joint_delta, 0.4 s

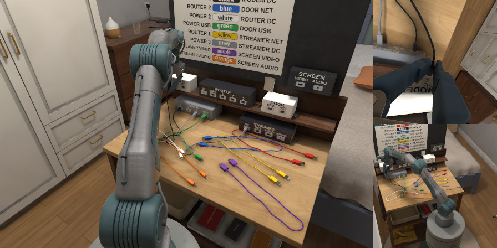R joints -18 46 54 11 69 24, 722 278 133, 11 23 -97, 14 96 25, 10. Torso joints 22. Base. Camera -217 -268 645, 74 37 -56, 42 -91 -5

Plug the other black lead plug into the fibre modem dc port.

R504524455502526501496 B500500500
